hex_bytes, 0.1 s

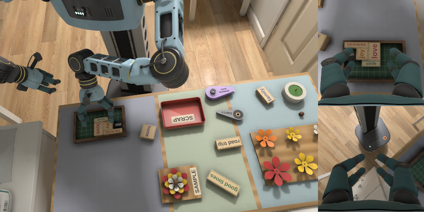R -454 733 471, 25 91 34, 81 0 -59, 26, tips 19 -21 131, 19 21 131, -19 21 131, -19 -21 131. L -260 764 327, 8 81 -59, -99 0 -13, 82, tips 19 50 132, 19 -48 132, -19 -48 132, -19 48 131. Base. Camera 825, -4 90 44, 100 5 0

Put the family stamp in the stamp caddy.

800800800800800800C4C8008008008008008008008008008008008008417547E78357F37A621A800800800800800800800800800800800800800800800
